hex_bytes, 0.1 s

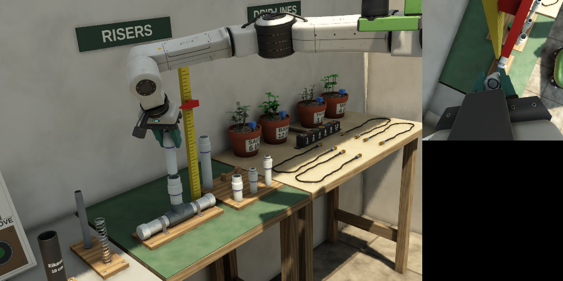R -139 367 1074, 13 87 48, 96 1 -28, 32. Base. Camera 619, -3 33 94, 100 8 0

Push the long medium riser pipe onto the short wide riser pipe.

7E2803834800800800FEA800800800
